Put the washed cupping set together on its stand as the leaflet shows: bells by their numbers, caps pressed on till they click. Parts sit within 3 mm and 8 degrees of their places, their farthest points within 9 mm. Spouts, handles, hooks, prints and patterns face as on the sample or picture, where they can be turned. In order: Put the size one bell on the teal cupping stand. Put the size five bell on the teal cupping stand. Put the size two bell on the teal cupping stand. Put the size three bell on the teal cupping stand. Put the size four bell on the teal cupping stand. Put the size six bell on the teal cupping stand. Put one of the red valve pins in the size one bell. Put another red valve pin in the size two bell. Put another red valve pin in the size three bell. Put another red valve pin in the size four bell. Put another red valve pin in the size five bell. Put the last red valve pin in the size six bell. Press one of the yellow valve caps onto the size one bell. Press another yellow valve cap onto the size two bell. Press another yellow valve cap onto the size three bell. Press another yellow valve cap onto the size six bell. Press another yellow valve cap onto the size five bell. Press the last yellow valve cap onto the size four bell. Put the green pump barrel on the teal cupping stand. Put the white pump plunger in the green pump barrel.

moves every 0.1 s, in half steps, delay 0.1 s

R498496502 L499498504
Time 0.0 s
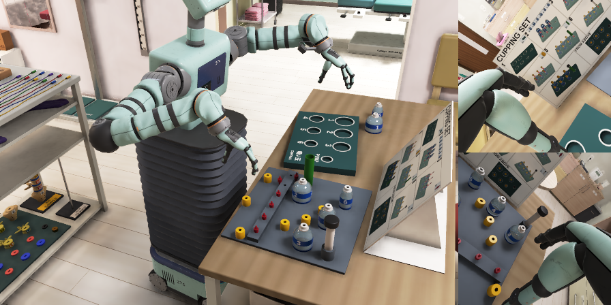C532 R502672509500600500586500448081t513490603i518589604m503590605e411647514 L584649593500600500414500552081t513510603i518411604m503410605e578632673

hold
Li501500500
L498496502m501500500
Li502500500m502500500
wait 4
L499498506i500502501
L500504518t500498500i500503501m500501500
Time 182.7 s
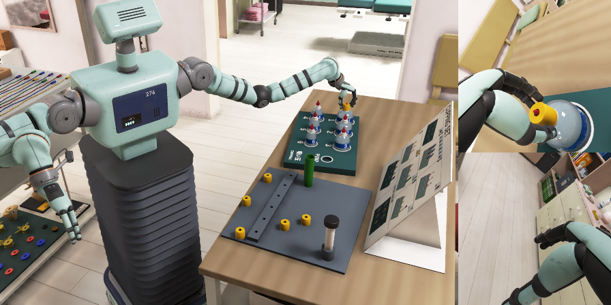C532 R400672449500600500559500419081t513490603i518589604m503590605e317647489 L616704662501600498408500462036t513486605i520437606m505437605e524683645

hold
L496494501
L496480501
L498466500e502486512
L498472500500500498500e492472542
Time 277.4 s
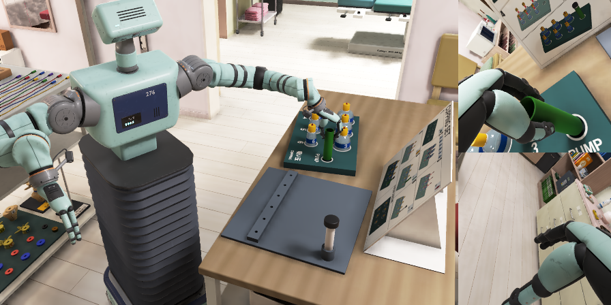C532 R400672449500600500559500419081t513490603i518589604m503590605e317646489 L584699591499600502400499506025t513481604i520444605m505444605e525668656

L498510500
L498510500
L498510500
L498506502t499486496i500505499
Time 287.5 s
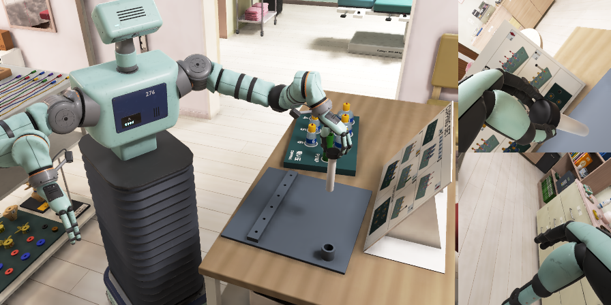C532 R399672449500600500559500419081t513490603i518589604m503590605e317646490 L569665517500600500415500553031t513484605i521440605m505441605e539659591

L517484607500482502500
L517482607500480502500
L517482607502480502500
L517482607502482502500
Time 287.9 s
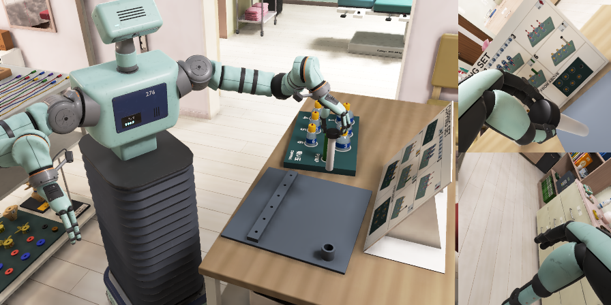C532 R400672449500600500559500419081t513490603i518589604m503590605e317646490 L573662539500600500408500540031t513484605i521440605m505441605e542657610

L517484607502482502500e492478585
L517484605502480502500e486480584
L517484605500480502500e481476581
L515484605500482502500e477480578
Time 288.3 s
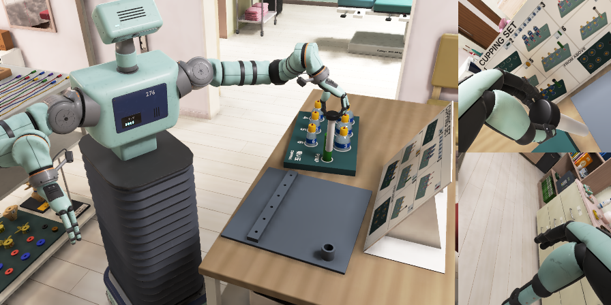C532 R400672449500600500559500419081t513490603i518589604m503590605e317647490 L577659562500600500404500527031t513484605i521440605m505441605e541652630

L514484603502482502500e475488568
L514488591502484500500
L512492581502486500500
L510498569502490502500
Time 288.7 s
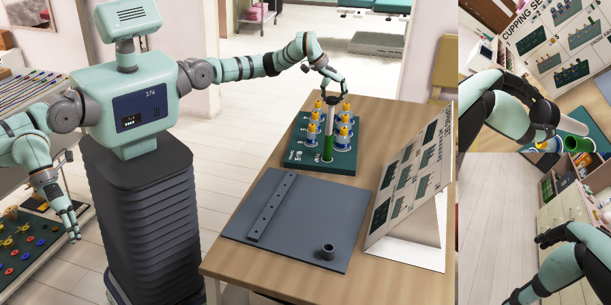C532 R400672449500600500559500419081t513490603i518589604m503590605e317646490 L581656582499600500401499516031t513484605i521440605m505441605e536650645

L509500555502494502500
L505506538
L503508524
L500504512500498500500
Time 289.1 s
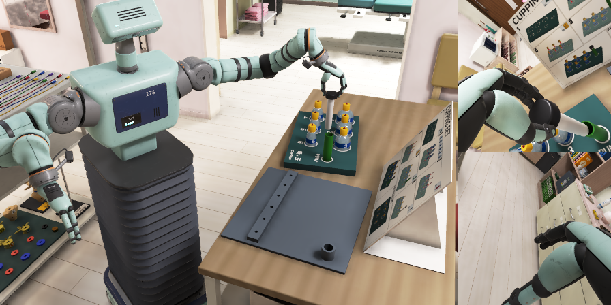C532 R400672449500600500559500419081t513490603i518589604m503590605e317646489 L583657592498600501401498512031t513484605i521440605m505441605e532654650

hold
L496498503
hold
L498498500
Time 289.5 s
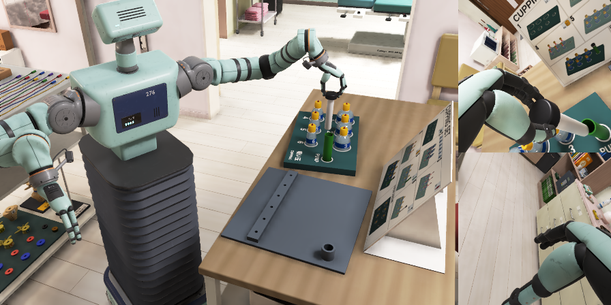C532 R400672449500600500559500419081t513490603i518589604m503590605e317646489 L583658593498600501401498511031t513484605i521440605m505441605e532655651

L503506495502500498500e504512489
L506512491
L504516491
L501514496
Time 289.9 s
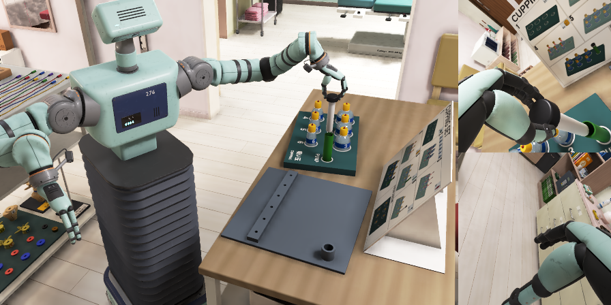C532 R400672449500600500559500419081t513490603i518589604m503590605e317646489 L584660592499600501401499511031t513484605i521440605m505441605e532657650

L498506500
hold
hold
hold
